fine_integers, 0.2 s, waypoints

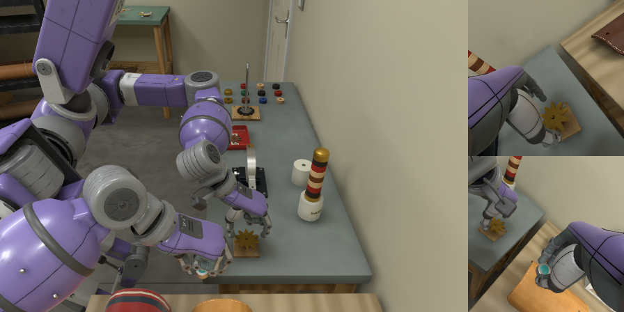R 412 -324 149, 0 0 -100, 99 14 0, 17, tips 15 31 124, 24 62 125, 6 63 125, -10 43 55. L 505 -164 50, 0 0 -100, -100 0 0, 38, tips 15 -10 125, 15 -83 126, 6 -43 74, -10 -40 66. Base. Camera 450 -661 629, 3 81 -59, 100 -2 2
41227,-32378,14861,-20626,-23665,-56,1705,1530,3077,12416,2369,6238,12543,611,6326,12531,-1000,4291,5533,50519,-16385,5040,-22201,22195,59,3809,1467,-1020,12477,1468,-8322,12561,613,-4337,7369,-1012,-4020,6579,0,0,0

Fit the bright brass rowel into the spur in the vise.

41237,-32392,14876,-20626,-23665,-55,193,1620,4336,12001,2250,5638,12409,541,5704,12218,-997,4272,5551,50390,-16532,3908,-22200,22212,46,3847,1479,-991,12477,1470,-8277,12559,615,-4338,7380,-1017,-4087,6513,-10,7,0
